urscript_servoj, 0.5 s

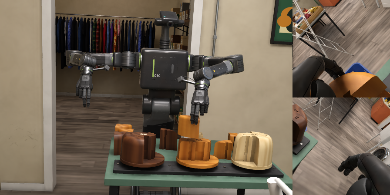R joints 100 89 -98 116 72 -60 32, 419 -419 263, 0 0 -100, 100 0 0, 70, tips 15 4 125, 24 89 126, 7 89 125, -9 40 66, -22 39 60. L joints 97 25 -104 76 71 -50 46, 632 86 249, 5 -2 -100, -96 26 -6, 46, tips 15 -16 124, 23 -76 125, 6 -78 125, -10 -43 56, -22 -42 51. Torso joints 387. Base. Camera 2022 -219 623, -98 6 -20, 5 100 5
servoj([1.7428, 1.5564, -1.7058, 2.0241, 1.2649, -1.0387, 0.5549]) # right
rq_move(70) # right
set_thumb([0.015, 0.004, 0.125]) # right
set_index([0.024, 0.089, 0.126]) # right
set_middle([0.007, 0.089, 0.125]) # right
set_ring([-0.009, 0.040, 0.066]) # right
set_little([-0.022, 0.039, 0.060]) # right
servoj([1.6977, 0.4448, -1.8123, 1.3290, 1.2344, -0.8672, 0.8107]) # left
rq_move(132) # left
set_thumb([0.015, -0.016, 0.124]) # left
set_index([0.023, -0.076, 0.125]) # left
set_middle([0.006, -0.078, 0.125]) # left
set_ring([-0.010, -0.043, 0.056]) # left
set_little([-0.022, -0.042, 0.051]) # left
set_torso([0.387])
set_base([0.000, 0.000, 0.0000])

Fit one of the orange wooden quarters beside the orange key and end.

servoj([1.7436, 1.5579, -1.7049, 2.0258, 1.2657, -1.0397, 0.5549]) # right
set_ring([-0.010, 0.039, 0.065]) # right
servoj([1.6708, 0.4094, -1.8158, 1.2326, 1.1954, -0.8834, 0.8763]) # left
rq_move(171) # left
set_thumb([0.019, -0.059, 0.109]) # left
set_index([0.022, -0.053, 0.119]) # left
set_middle([0.006, -0.055, 0.118]) # left
set_ring([-0.010, -0.042, 0.056]) # left
set_little([-0.021, -0.041, 0.051]) # left
set_base([0.000, 0.000, -0.0004])
